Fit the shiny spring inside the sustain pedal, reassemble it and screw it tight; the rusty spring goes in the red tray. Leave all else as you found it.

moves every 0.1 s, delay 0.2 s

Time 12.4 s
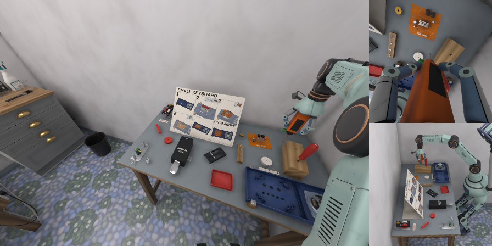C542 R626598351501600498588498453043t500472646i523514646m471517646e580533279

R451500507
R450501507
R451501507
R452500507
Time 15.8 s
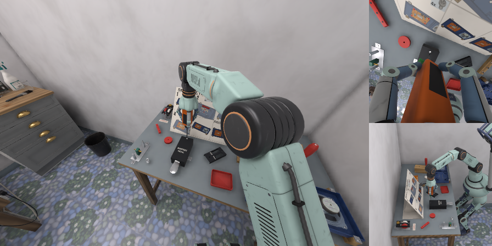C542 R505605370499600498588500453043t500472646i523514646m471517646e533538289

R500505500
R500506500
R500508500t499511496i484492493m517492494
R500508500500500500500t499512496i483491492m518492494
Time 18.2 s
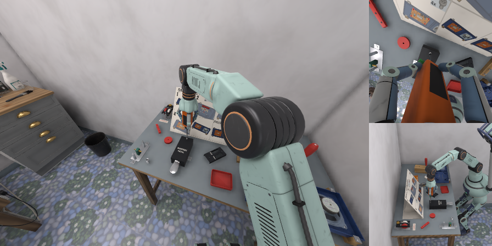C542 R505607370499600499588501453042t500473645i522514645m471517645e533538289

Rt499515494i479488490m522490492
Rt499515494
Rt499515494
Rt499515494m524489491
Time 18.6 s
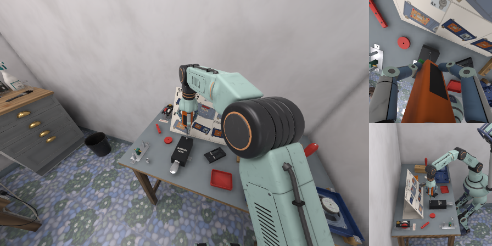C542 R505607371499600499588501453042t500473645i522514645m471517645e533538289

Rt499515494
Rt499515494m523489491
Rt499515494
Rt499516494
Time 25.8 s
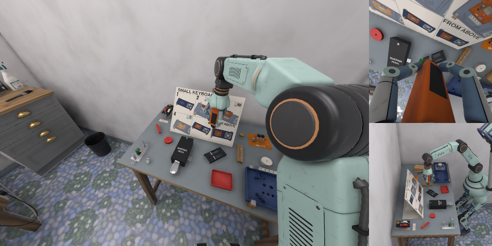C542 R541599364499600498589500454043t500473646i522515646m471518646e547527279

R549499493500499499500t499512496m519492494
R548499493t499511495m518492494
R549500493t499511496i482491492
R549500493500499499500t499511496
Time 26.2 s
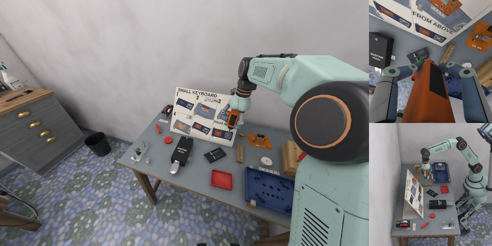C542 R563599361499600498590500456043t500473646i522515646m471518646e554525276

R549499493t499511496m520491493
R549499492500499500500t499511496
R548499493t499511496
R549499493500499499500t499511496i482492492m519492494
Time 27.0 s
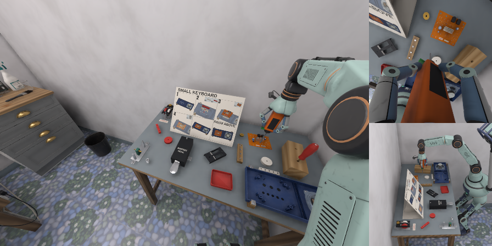C542 R606599354499600499591500458043t500473646i522515646m471518646e569527276

R549499493t499511496m518492494
R548500493500499500500
R549499493
R549499493
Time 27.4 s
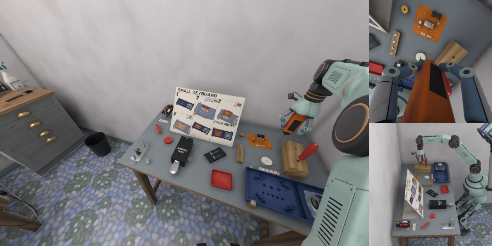C542 R628599351499600499591500459043t500473646i522515646m471518646e579532279

R549500492500499499500
R538500494
R517499497
hold
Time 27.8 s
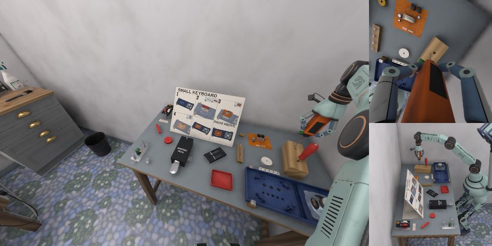C542 R649599348499600499592500460043t500473646i522515646m471518646e592542282

hold
hold
Rt499510496
R500499500
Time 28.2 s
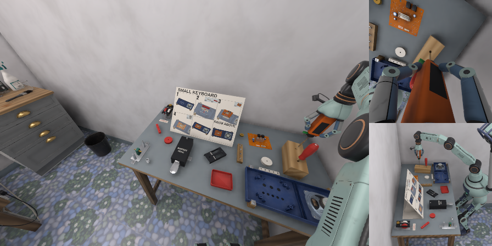C542 R651599347500600499592500460043t500473646i522515646m471518646e595544283

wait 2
R500503500500499500500
R500506501500499501500
R500508501500499501500t499511496m519492493
R500508500
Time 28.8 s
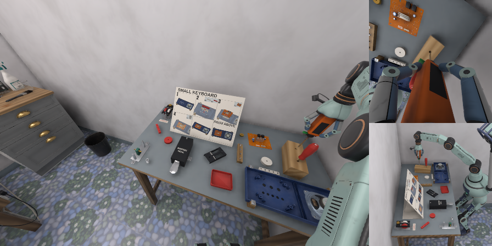C542 R651600347500600499592500461043t500472646i522515646m471518646e595544283

R500508500
R500508500
hold
hold
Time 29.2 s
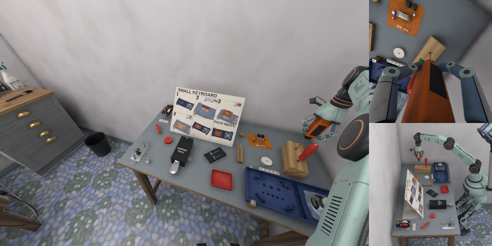C542 R652603348499600499592501462043t500472646i522515646m471518646e595545283

Rt499511496m518492494
hold
R500502500
R500513500
R500523500
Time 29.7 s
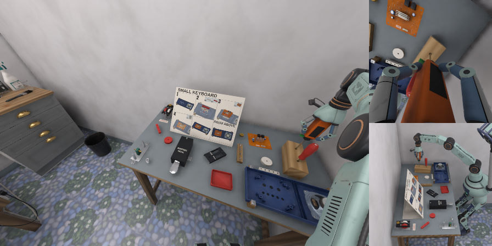C542 R652605348499600499592501462043t500472646i522515646m471518646e595545283

R500525500
R500522500
R500515500
R500509500
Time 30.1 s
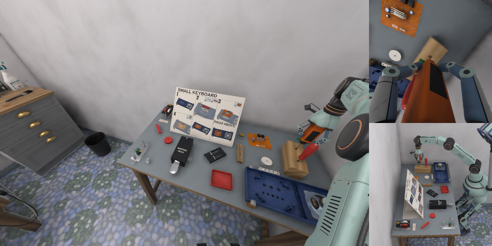C542 R652613348499600498592501462043t500472646i522515646m471518646e595545283

hold
R500500500
hold
hold
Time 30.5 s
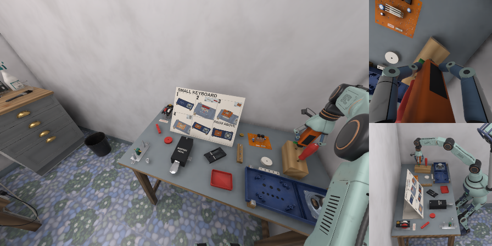C542 R652619348499600498592501462043t500472646i522515646m471518646e595546284

R500499500t499505499i491496497m509496498
Rt500501500i499500500m501500500
Rt500498500i502501500m498501500
Rt500496500i503502500m497502500
Rt500489500i511506500m492505500
Rt500489500i511505500m492504500
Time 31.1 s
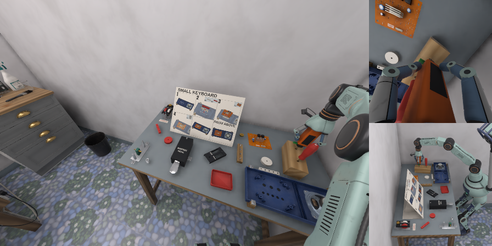C542 R652618348499600499592501462047t500471646i524516646m469519646e595546284

Rm496502500
Ri504501500m501499500
hold
hold
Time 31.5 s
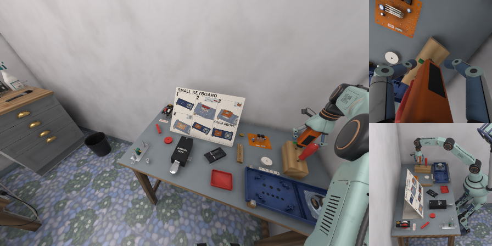C542 R652618348499600499592501462067t500459646i535521646m462522646e595546284

R500484500t500487500i511506500m490505500
R500468500t500481500i517509500m484509500
R499462499
R499463499t500492500
R500462500i503502500
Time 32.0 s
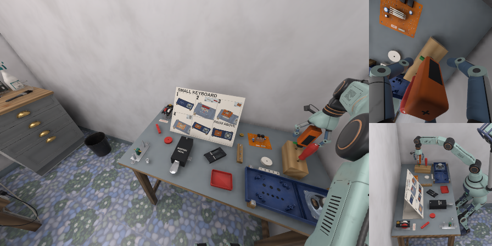C542 R652611348499600499592501462085t500448647i543525647m456525647e595545283

R499465500500499499500t500496500i504503500m496502500
R490475500504493496500t500489500i510506500m490506500
R479487500509486492500t500489500m491505500
R471497499513481488500
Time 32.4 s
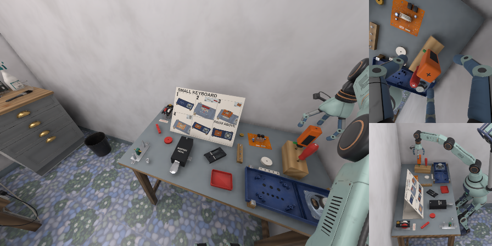C542 R651595348500600499593500462104t500440646i552530647m448530647e596545283

R468504499515478486500
R465508499516477485500
R453512500517473481500
R441514499516469479500
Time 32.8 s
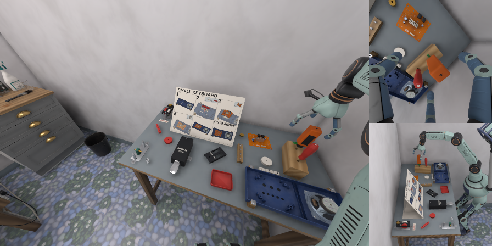C542 R641593349514597519599489487125t500429647i561535647m439535647e578525270

R436516499510469483500
R439517500502471487500
R446515502498473490500
R453512502497474491500
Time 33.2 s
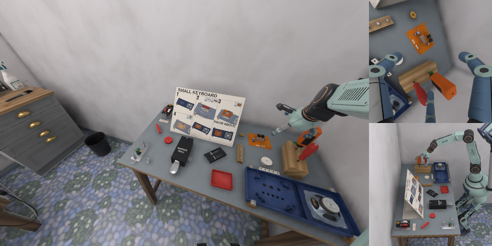C542 R617598349524585548589461525125t500429647i561535647m439535647e559513252

R454512502496475491500
R452512502497475491500
R450513502498475491500
R448513502498475491500
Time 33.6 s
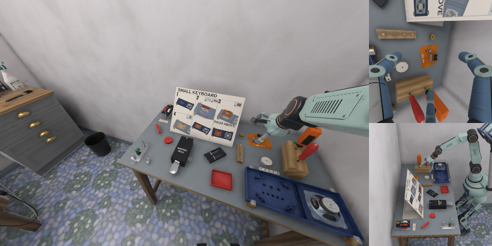C542 R594604350518583553564450558125t500429647i561535647m439535647e554511246

R446513502498475492500
R445513502499475492500
R447513502500474491500
R450512502500475491500
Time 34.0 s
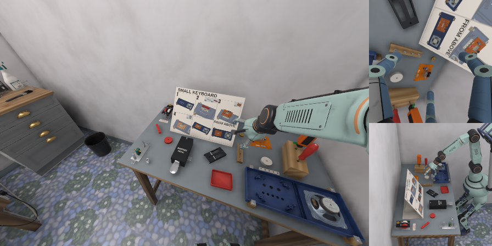C542 R572609351509583555530445578125t500429647i561535647m439535647e553511245

R451512502500475491500
R452511503500475491500
R454511502501475491500
R451512502502474490500
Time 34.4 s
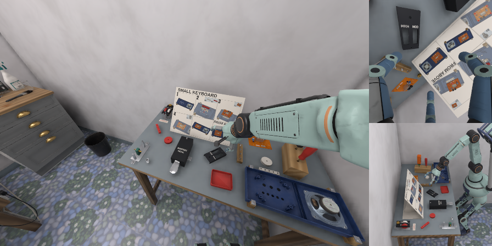C542 R549615352499582557490444582125t500429647i561535647m439535647e551511247

R441515502500472489500
R431516503497469489500
R434515504490468487500
R444514504482468484500
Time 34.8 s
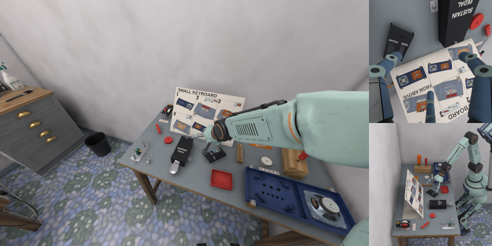C542 R526620354490583555450448569125t500429647i561535647m439535647e548513254

R454515504475468483500
R462518504473472484500
R475524503477483488500
R488528502484494493500
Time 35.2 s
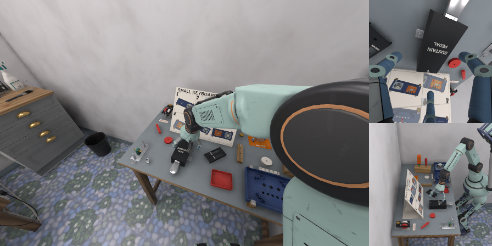C542 R501627355490596526413479544125t500429647i561535647m439535647e538522270

R497524501492499497500
R500519500
R501517500
R501515500
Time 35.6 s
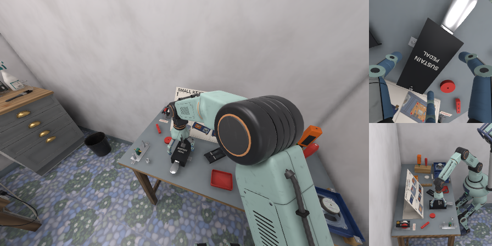C542 R495638355500600500405500532125t500429647i561535647m439535647e529536285

R500510500
R500503500
hold
hold
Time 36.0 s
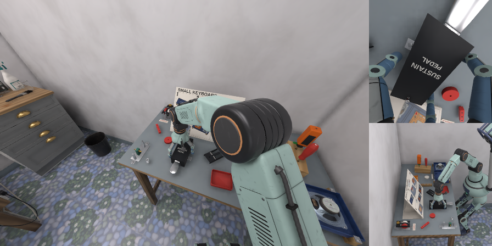C542 R495644355500600499405500533125t500429647i561535647m439535647e528538287

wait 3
R499500501t500505501i497498501m503498501
R497500503499500500500t500509501i491495502m508495502
Rt500512500i491495500m509495500
Ri492495499m508495499
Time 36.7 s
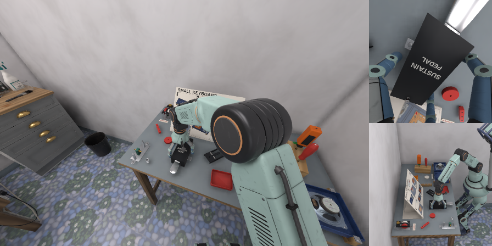C542 R495644355500600500405500533124t500430647i561535647m440535647e528538287

Rt500499500i493496499m507496499
Rt500492500i491495500m509495500
Ri490494500m510494500
Rt500500499i499499500m501500500
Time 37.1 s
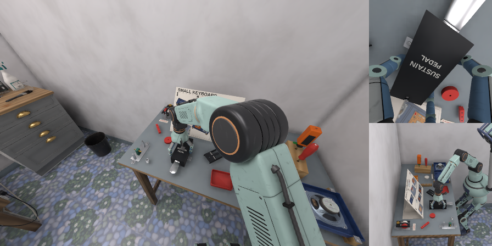C542 R494644355500600499405501533103t500438647i550529647m450529647e527539288

Rt500512500i494496499m506497499
Rt500518500i488492498m512493498
Rt500520500i481489497m518489497
Ri483488497
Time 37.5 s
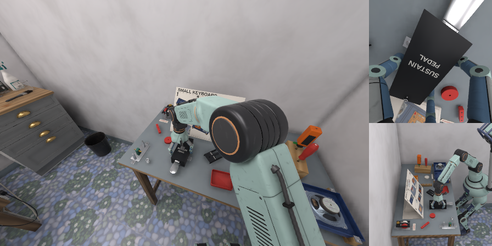C542 R494644355500600499405501533095t500436647i545526647m456526647e527539288

Rt500521499i486487497m513487497
Rt500520499i490486497
Rm510486497
hold
Ri491485497m509485497
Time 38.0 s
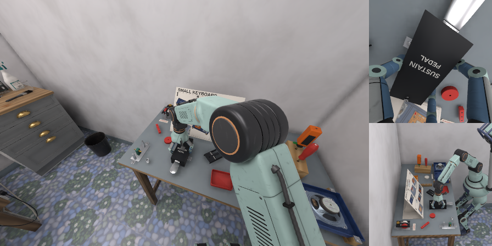C542 R494644355500600499405500533084t500439646i536526646m464526646e527539288

hold
R500499500
R500494500i492484497m508485497
R500487500
R500475500
R501464499i493485498m507485498
R505465493i487489497m512489497
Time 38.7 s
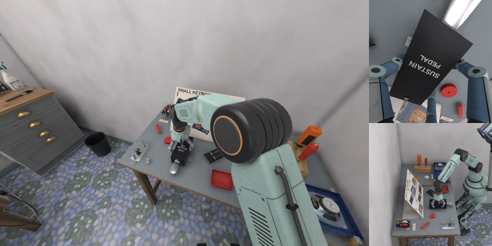C542 R494640355500600499406501533084t500439646i537525646m464525646e528538287

R509470484
R516480472
R522488463
R524496460500500500500
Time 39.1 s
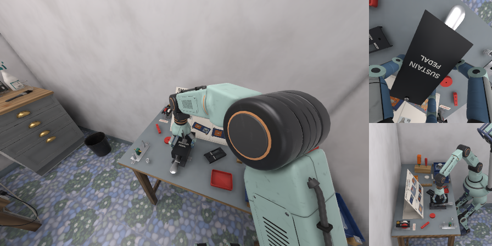C542 R497626350500600499405500533083t500439646i536526646m464526646e531531280

R524504460i489486497m511487497
R521515465
R518524471
R515531476
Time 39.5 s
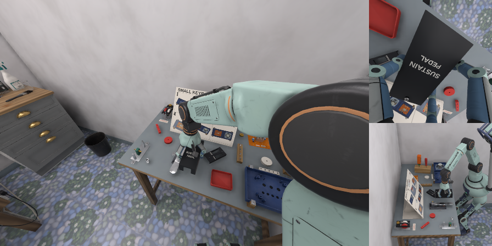C542 R507626333500600500405500533083t500439646i535526646m465526646e539520267

R512533480500500500500
R507521488
hold
Ri490485497
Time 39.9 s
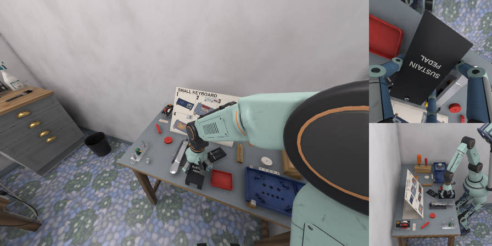C542 R513639323500600500405500533083t500439646i535526646m465526646e541518264

hold
hold
R500508500
R500516500500500501500
R500515500i490485497m510486497
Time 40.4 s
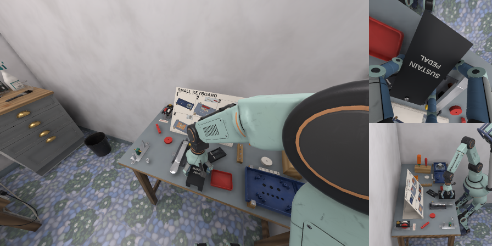C542 R513640323500600500405500533083t500439646i535526646m465526646e541518264

R500511500
hold
R500501500
hold
